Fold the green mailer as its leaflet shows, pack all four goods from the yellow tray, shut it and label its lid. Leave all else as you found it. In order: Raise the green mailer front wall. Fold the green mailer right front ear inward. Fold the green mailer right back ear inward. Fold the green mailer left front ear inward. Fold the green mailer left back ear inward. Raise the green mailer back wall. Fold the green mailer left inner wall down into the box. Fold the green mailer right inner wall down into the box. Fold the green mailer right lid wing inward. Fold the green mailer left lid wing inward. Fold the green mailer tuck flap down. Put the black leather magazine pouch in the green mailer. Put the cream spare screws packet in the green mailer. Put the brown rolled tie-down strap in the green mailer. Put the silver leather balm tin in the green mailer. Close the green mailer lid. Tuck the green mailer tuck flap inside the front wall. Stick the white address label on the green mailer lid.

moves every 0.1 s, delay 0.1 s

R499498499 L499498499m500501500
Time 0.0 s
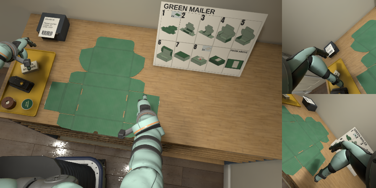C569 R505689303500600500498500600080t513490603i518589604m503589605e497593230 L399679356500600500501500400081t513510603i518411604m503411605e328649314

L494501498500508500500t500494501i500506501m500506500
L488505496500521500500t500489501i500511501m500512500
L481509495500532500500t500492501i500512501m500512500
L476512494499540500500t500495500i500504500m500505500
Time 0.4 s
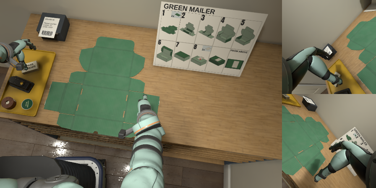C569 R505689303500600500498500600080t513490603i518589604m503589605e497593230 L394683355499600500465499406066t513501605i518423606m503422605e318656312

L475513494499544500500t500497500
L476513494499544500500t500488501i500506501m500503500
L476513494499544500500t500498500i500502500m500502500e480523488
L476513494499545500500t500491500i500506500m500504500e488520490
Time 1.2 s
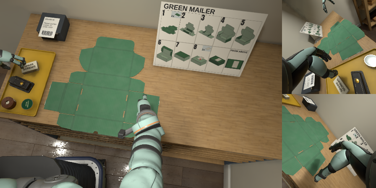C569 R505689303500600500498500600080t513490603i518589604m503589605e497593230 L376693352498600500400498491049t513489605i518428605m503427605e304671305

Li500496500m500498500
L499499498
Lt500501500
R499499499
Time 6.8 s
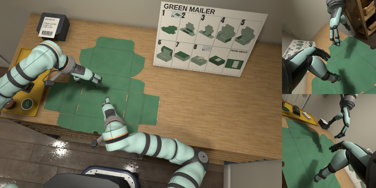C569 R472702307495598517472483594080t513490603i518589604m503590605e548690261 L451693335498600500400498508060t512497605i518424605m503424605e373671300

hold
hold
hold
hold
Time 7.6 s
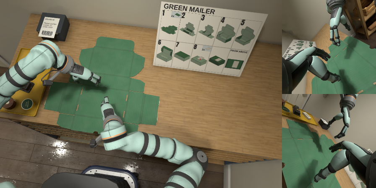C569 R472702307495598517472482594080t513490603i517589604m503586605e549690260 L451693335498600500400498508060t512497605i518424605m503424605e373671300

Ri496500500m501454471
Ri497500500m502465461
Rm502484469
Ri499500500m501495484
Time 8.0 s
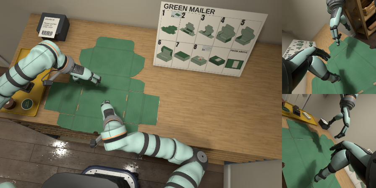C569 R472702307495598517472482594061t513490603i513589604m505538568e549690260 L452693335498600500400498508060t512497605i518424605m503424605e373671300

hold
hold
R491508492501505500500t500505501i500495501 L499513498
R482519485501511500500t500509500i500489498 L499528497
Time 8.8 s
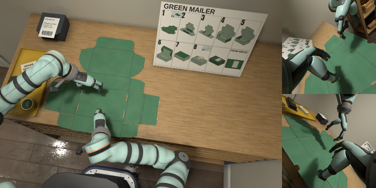C569 R462716299499598520495480598036t513505597i513572597m505536563e531706256 L451713334498600500400498508060t513497605i518424605m503424605e373684295

R494537493501505500500t500507498i500495499m500500499e499505494 L501539498
R499531498t500499500i500500499m500500499e506498498 L501532499
R501518499t500503498i500498499e506497500 L500518499
Rt500501498i500500499m500500501e503498501
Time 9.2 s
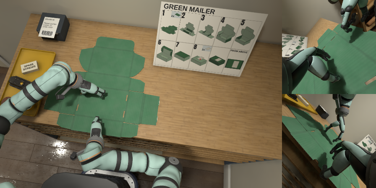C569 R459732297501598521501479598027t513511592i513566591m505536562e531708254 L451729334498600500400498508060t513497605i518424605m503424605e374691291

Rm500500501
L500498499
hold
hold
L500497499
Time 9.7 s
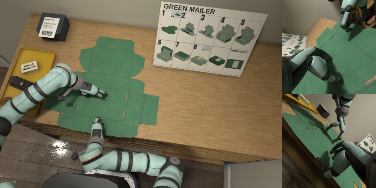C569 R459732296500598521501479598025t513513590i513566591m505536563e532708254 L451730334498600500400498508060t513497605i518424605m503424605e374691291

L501497498
hold
L500498499
hold
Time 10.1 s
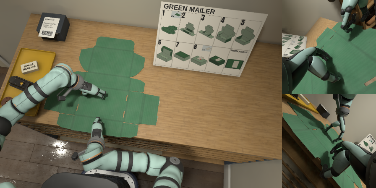C569 R459732297500598521501479598025t513513590i513566591m505536563e532708254 L451729334498600500400498508060t513497605i518424605m503424605e374691291

hold
L500500499
L500503499
L500505498
L500505499
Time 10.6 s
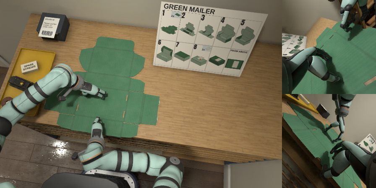C569 R459732297500598521501479598025t513513590i513566591m505536563e532708254 L451731334498600500400498508060t513497605i518424605m503424605e375692290

L500502499
hold
L500499499
hold
hold
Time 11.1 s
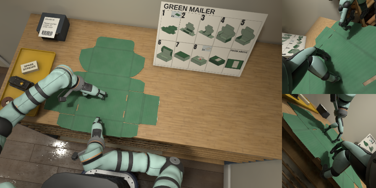C569 R459732296500598521501479598025t513513590i513566591m505536563e532708254 L451732334498600500400498508060t513497605i518424605m503425605e375692290

R500504498 L500500499
R499509498 L500502499
R499507499 L500503499
R500503501 L500505499m500499501
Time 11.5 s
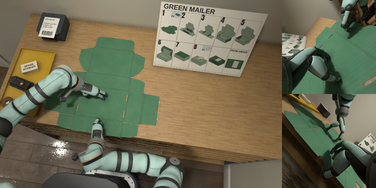C569 R459735296500598521501479598025t513513590i513566591m505536563e532708254 L451732334499600500400499508059t513497605i518425605m503425605e375692290

R501501502 L500507499
R501500503 L499508499
R501499505 L499509499
R501499505 L500510499m500498501
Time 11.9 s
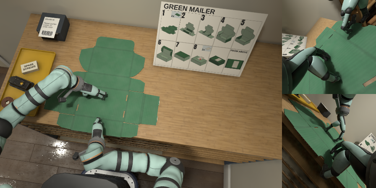C569 R459735298500598521501479598025t513513590i513566591m505536563e532707255 L451732334500600500400500508059t513497605i518425605m503425605e375693290

hold
Li500498501m500497502
hold
Lm500496502
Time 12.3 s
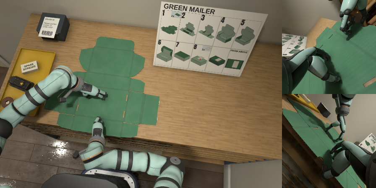C569 R459735298500598521501479598026t513513590i513566591m505536563e532707255 L451732334501600500400500508059t512497605i518426606m503426605e375693290

hold
R501499502
R501499504 Li500497500
Lt501499500i500497499m501495501
Rt500502500
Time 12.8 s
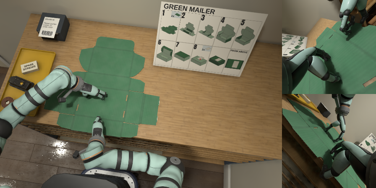C569 R459735298500598521501479598027t513511591i513566591m505536563e532706255 L451732334501600501400501508059t512497605i517425606m503426605e375693290

hold
Rt500503499 Li500497500m501495502
hold
R501498503501500500500t500504499 Lm501494502
R501497503503500500500t501504499
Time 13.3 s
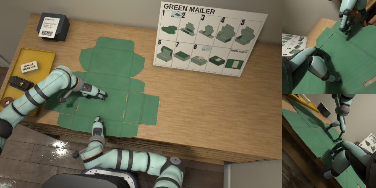C569 R459735298500598522501478598027t513511591i513566591m505536563e533706255 L451732334500600501400500508059t513497604i518425605m503425605e375693290

R500496503504500500500e502496504 L500511499i500496500
R500495503505499500500e502496504
R501493503506499500500t501505498e502498502 Lm501493502
R501491503508499500500e503498501
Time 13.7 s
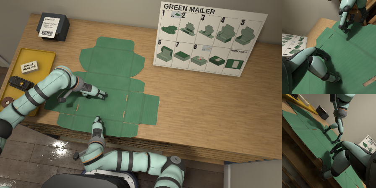C569 R459733298500596528499472596027t514511591i513566591m505536563e533706256 L451732334500600501400500508059t512497604i518425605m503425605e375693290

R501491504509499500500t500506497e503497502
R501491505509499501500
R501490506509499501500t500506497 Lt501500500
R501490507508499500500t500506497 Li501497499m501493502
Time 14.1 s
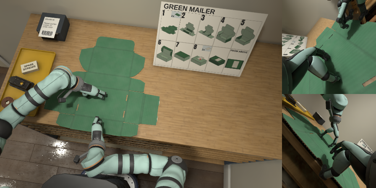C569 R459729300499591541498459591023t514515589i513566591m505536563e535704257 L451732334500600501400500507061t512497604i518423605m503425605e375693290

R500491504505498500500t500499500
R501490503t500497501 Li501500500
R501490504501498500500t499496502 Li500502500m500492502
R501491505502498500500
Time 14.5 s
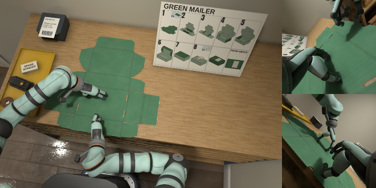C569 R459725302498589546495454589025t514514590i513566591m505536563e536702258 L451732334500600501400500508061t513497604i518423605m504425605e375693290

R501492505502498500500 Li499502500
R501492502e503493505
R500491493 Lm500491502
R499492486499501500500
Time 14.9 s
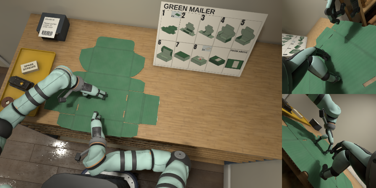C569 R459722301497588547494453588026t513513590i513566591m505536563e537701259 L451732334500600501400500508060t513497604i518424605m504425605e375693290

R499495489
Li500501501m500491503
hold
hold
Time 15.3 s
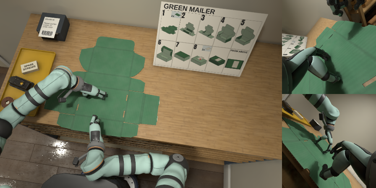C569 R459721299497589546494454589026t513513590i513566591m505536563e535703257 L451732334501600501400500508060t513497604i518424606m504425605e375693290

Li500501500m500490502
Lt500499501
R502500501 Li500502500
hold
Lt500499500
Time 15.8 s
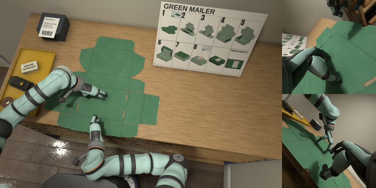C569 R459721299498589546494454589026t513513590i513566591m505536563e536703257 L451732334500600501400500508060t513497605i518424606m504425605e375693290

Lt500497500i500502500m500498501
Lt500491500i500506500m500502500
R501501499 Lt501484499i500511500m500505500
R505508495501502501500 Li500510500
R510516492503504501500e506506489 Lt500488499i500508500m500503500
R513523490503505500500e509506487 Lt500494500i500505500m500501500
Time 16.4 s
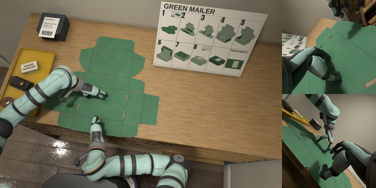C569 R461725297498588548497452588026t513513590i513566591m505536563e537704255 L452732334500600500400500508051t513491604i517426605m503427605e375693290

R515526491502504500500e510505487 Lt500499500i500503500m500500501
R514525494501502500500e512501490 Lt500501500i500502500m500499500
R511522499e510497495 Lt500502501i500501501m500499501
R508513505e507494501 Lt500503501m500498501
